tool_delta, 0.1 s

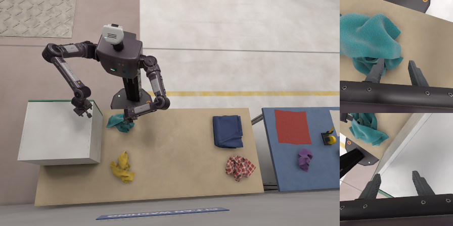R -440 1433 493, -6 100 6, -69 0 -72, 65. L -155 1767 549, -2 99 13, 97 -1 23, 50. Base. Camera 2686, 10 94 33, 99 -10 0

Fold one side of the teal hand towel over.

R500500501500500500500 L501504507499501510500 B500500500
